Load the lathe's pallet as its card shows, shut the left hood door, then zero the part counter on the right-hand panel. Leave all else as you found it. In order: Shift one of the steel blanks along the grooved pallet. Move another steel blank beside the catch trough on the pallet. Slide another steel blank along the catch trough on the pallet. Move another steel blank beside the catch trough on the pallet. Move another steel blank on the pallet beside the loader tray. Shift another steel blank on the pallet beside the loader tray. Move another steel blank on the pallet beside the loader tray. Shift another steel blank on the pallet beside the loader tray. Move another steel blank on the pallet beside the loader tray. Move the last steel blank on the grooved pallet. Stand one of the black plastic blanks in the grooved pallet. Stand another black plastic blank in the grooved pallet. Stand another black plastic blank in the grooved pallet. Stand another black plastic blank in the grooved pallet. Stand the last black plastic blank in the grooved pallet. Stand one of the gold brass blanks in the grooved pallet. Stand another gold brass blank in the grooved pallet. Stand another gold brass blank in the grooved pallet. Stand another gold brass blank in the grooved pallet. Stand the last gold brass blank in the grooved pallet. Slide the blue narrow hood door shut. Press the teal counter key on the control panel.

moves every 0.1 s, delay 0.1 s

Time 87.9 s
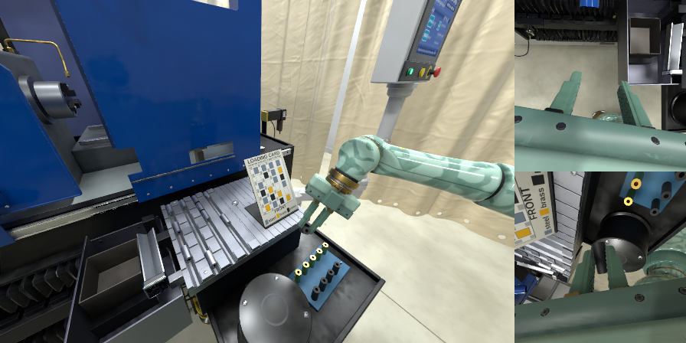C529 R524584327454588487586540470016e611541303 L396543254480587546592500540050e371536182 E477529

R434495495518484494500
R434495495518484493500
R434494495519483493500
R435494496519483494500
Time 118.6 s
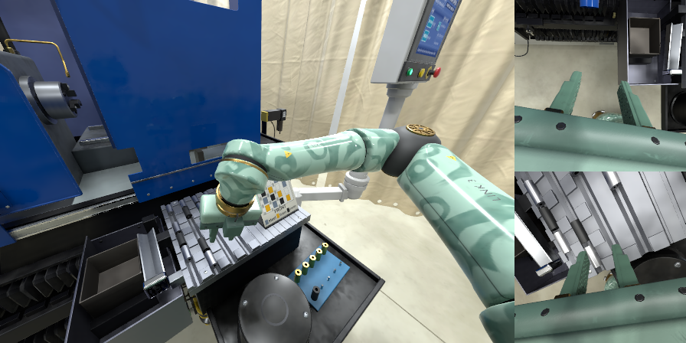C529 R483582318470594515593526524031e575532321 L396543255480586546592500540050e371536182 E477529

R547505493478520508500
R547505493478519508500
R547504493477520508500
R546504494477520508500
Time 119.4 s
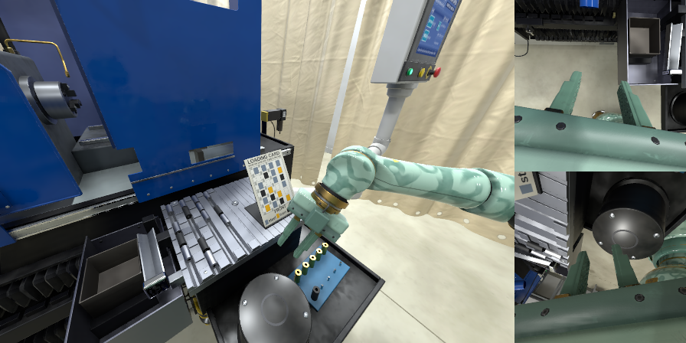C529 R524587313443580479574538445031e620546293 L396543255480586546592500539050e371536182 E477529

R530528501478520508500
R526536502479519508500
R522540502479519508500
R520542502478520508500
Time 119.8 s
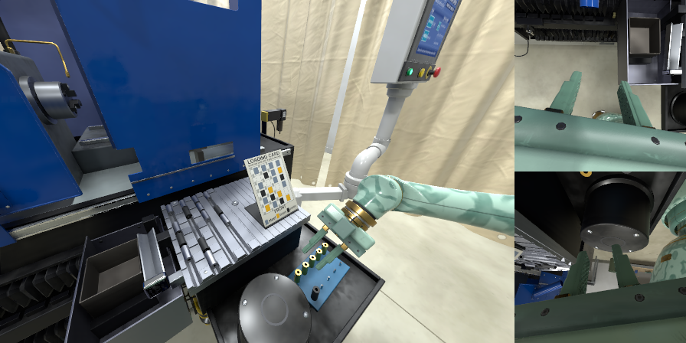C529 R534599313430567475553525419031e628547281 L396543255480586546592500540050e371536182 E477529

R516542499479519508500
R512541497481517507500
R507531496487513505500
R504520497492509503500
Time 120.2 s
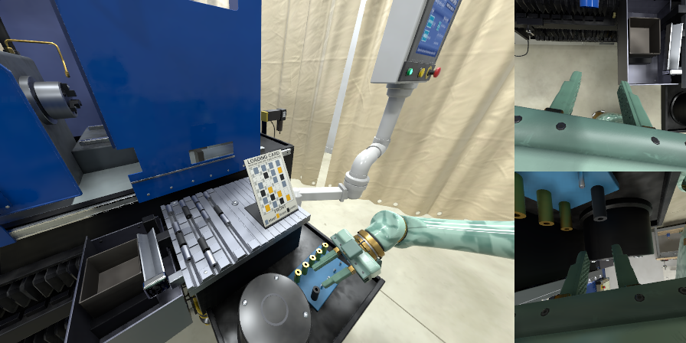C529 R540616312417551477528503404031e628549281 L396543255480586546592500540050e371536182 E477529

R502510497496504501500
hold
R500500500500500500500
R499499500
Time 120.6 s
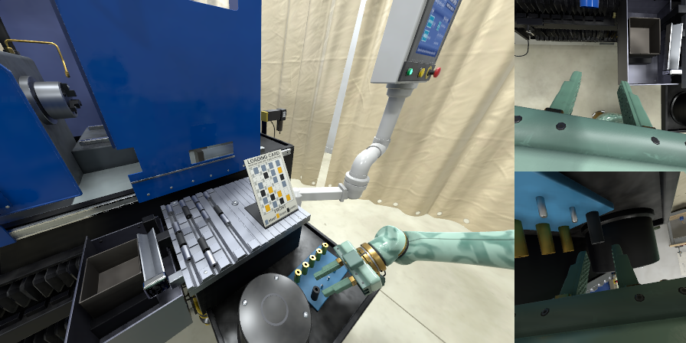C529 R541620312415549479523499403031e628550281 L396543255480586546592500540050e371536182 E477529

hold
R500501499
R500511499500500501500
R499522499
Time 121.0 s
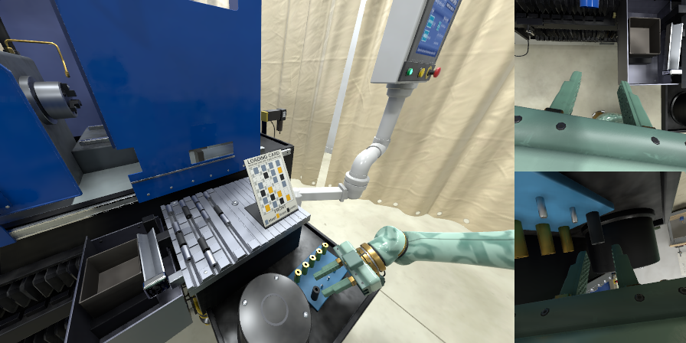C529 R541622311415548479523499403031e628550282 L396543255480586546592500540050e371536182 E477529

R498523500
R499518499
R500510499
R500504499500500500468
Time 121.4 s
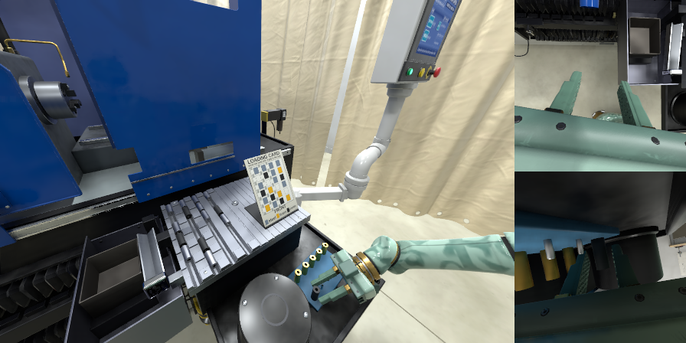C529 R540630311415548479523499403031e625554285 L396543255480586546592500540050e371536182 E477529

hold
hold
hold
R500499500
R500494500
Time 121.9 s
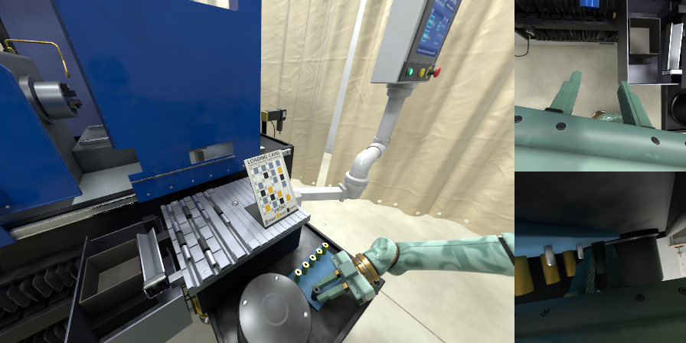C529 R540630311415548479523499403017e625554285 L396543255480586546592500540050e371536182 E477529

R500487500
R500475501502498499500
R498463501505495498500
R496453502510491497500
